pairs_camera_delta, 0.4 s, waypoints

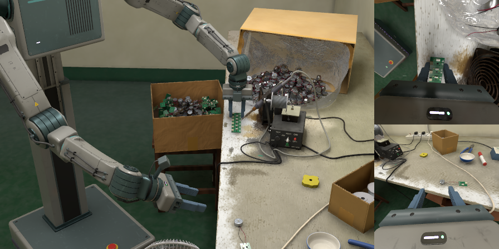R 26 201 1280, 86 27 44, 28 47 -84, 60. L 193 -41 1866, 2 86 51, 99 3 -10, 34. Camera 1654, -2 -87 -49

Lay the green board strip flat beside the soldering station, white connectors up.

R: position x=+0 y=+0 z=+0 rotation rx=+0.0 ry=+0.1 rz=-0.1 | L: position x=-1 y=+2 z=+1 grip=+23
